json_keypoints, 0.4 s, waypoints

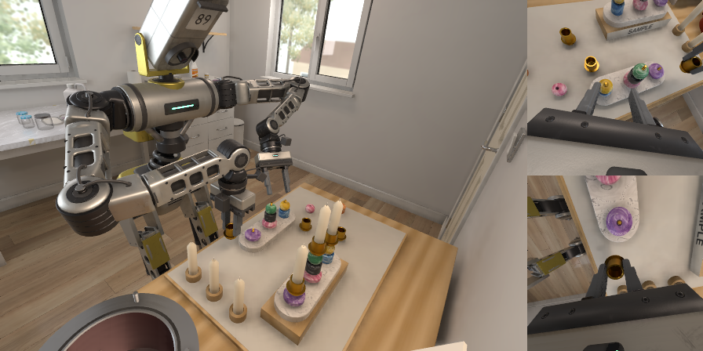R 389 -69 914, 0 0 -100, 100 1 0, 28. L 383 144 936, 57 -34 -75, -52 -85 0, 51. Base. Camera 782 -468 1372, -53 70 -47, 77 63 7
{"right": {"points": [389.7, -68.7, 1033.6, 365.5, -69.0, 913.7, 413.5, -68.7, 913.6]}, "left": {"points": [314.8, 185.8, 1026.2, 364.2, 114.4, 936.2, 401.1, 174.5, 936.4]}, "base": [0.0, 0.0, 0.000]}

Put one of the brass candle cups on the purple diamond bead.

{"right": {"points": [408.8, -20.5, 1051.0, 399.0, -20.5, 931.0, 419.2, -20.1, 931.1]}, "left": {"points": [306.4, 221.6, 984.4, 349.4, 148.1, 892.7, 390.3, 205.6, 893.0]}, "base": [0.0, -0.1, 0.000]}
